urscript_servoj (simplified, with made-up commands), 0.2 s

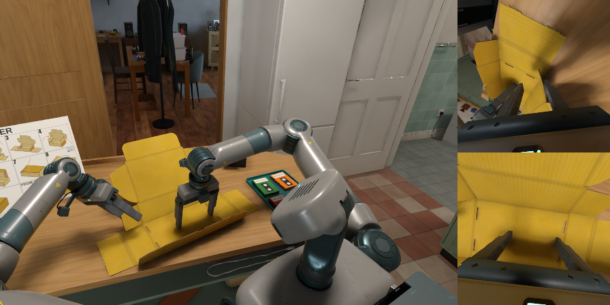R joints 110 15 -96 107 -82 83 -93, 548 17 917, 18 1 -98, 7 -100 0, 116. L joints 97 53 -83 94 -55 81 -12, 602 219 965, -7 -60 -80, 79 46 -41, 56. Torso joints 544. Base. Camera -177 358 1631, 73 -47 -49, -52 -85 5
right: servoj([1.9135, 0.2696, -1.6753, 1.8740, -1.4391, 1.4544, -1.6178])
right: rq_move(25)
left: servoj([1.6917, 0.9326, -1.4439, 1.6333, -0.9545, 1.4093, -0.2007])
left: rq_move(144)
set_torso([0.544])
set_base([0.000, 0.000, 0.0000])

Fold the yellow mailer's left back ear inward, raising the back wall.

right: servoj([1.8995, 0.2707, -1.6870, 1.8793, -1.4560, 1.4426, -1.6144])
right: rq_move(24)
left: servoj([1.6530, 0.9883, -1.3868, 1.7430, -1.0415, 1.3821, -0.5317])
set_torso([0.543])
